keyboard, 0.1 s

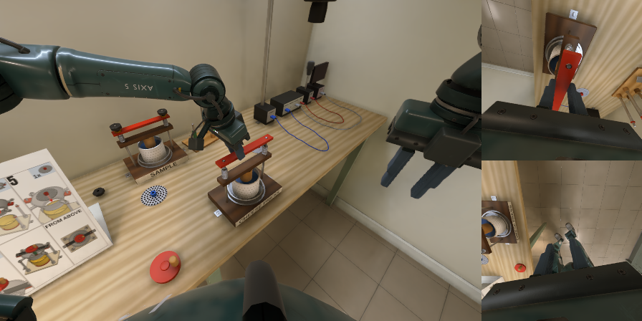R 259 229 198, 0 100 0, 82 0 -57, 31. L -11 328 397, 25 94 22, -65 0 76, 24. Base. Head 5 42. Camera 547, 0 67 74, 100 0 0

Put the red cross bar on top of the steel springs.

L> f1 x6
